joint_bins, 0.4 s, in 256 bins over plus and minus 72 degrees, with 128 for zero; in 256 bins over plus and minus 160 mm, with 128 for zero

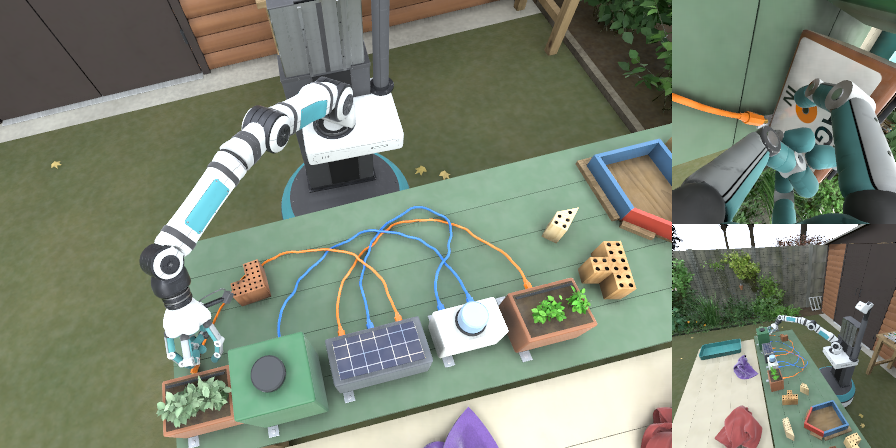R joints 37 52 40 29 59 -13, 789 -413 61, 63 4 -77, 66 -55 51, 41, tips 0 30 95, 27 -9 147, 16 22 108, -17 23 147, 16 4 113. Torso joints 428. Base. Camera 1044 -46 1028, -48 -1 -88, 16 98 -10

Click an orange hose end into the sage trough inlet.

127 112 159 129 100 136 63 128 128 128 128 128 128 128 128 128 128 128 128 128 128 128 128 128 128 128
